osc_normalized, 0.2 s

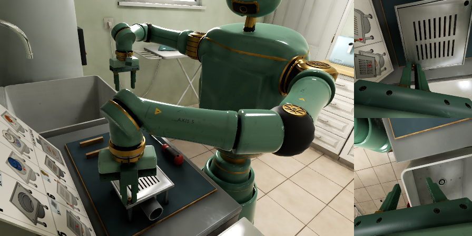R 375 -353 134, 0 0 -100, 100 -1 0, 60. L 604 162 94, 0 1 -100, -93 38 0, 10. Base. Camera 753 494 499, -55 -68 -48, -81 59 8

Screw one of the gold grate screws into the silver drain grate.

[0.000, 0.000, 0.000, 0.000, 0.000, 0.000, -0.09, 0.000, 0.000, 0.000, 0.009, 0.012, -0.696, 1.00, 0.000, 0.000, 0.000]
